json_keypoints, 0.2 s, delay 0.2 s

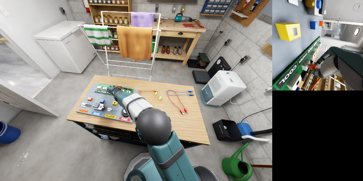R 93 759 72, 56 58 -59, -72 69 0, 3, tips 15 33 124, 16 59 126, 6 43 74. Base. Head 58 52. Camera -20 237 684, 33 52 -79, 85 -53 0
{"arm": {"points": [26.5, 688.6, 142.9, 101.8, 750.8, 72.3, 85.2, 766.7, 72.3], "thumb": [15.4, 33.3, 124.3], "index": [16.0, 59.1, 126.0], "middle": [6.0, 43.4, 74.0]}, "base": [0.0, 0.0, 0.000], "head": [1.013, 0.908]}

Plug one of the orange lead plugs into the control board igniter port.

{"arm": {"points": [26.5, 688.6, 142.7, 100.9, 751.8, 72.1, 86.3, 765.7, 72.1], "thumb": [19.3, 66.2, 108.4], "index": [22.1, 26.6, 108.2], "middle": [6.0, 43.4, 71.0]}, "head": [1.010, 0.907]}
